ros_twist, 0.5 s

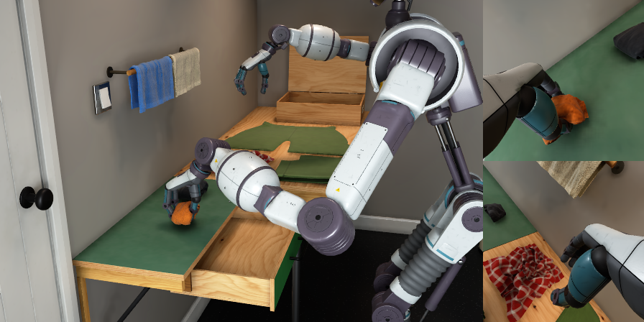R 675 -466 1090, -1 0 -100, 91 42 -1, 60, tips 21 17 153, 30 98 154, 6 98 154. L 720 231 817, 0 1 -100, -100 4 0, 17, tips 21 -36 153, 30 -74 155, 6 -72 154. Base. Camera 105 1658 1491, 27 -91 -31, -96 -28 -2

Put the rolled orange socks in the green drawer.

right_twist: {linear: {x: 0.000, y: 0.000, z: 0.000}, angular: {x: 0.00, y: 0.00, z: 0.00}}
right_gripper: {position: 0.060}
right_thumb: {thumb_x: 0.000, thumb_y: 0.000, thumb_z: 0.000}
right_index: {index_x: 0.000, index_y: 0.000, index_z: 0.000}
right_middle: {middle_x: 0.000, middle_y: 0.000, middle_z: 0.000}
left_twist: {linear: {x: -0.028, y: 0.014, z: 0.044}, angular: {x: 0.00, y: 0.00, z: 0.00}}
left_gripper: {position: 0.014}
left_thumb: {thumb_x: 0.000, thumb_y: 0.000, thumb_z: 0.000}
left_index: {index_x: 0.000, index_y: 0.000, index_z: 0.000}
left_middle: {middle_x: 0.000, middle_y: 0.000, middle_z: 0.000}
cmd_vel: {linear: {x: 0.000, y: 0.000}, angular: {z: 0.000}}
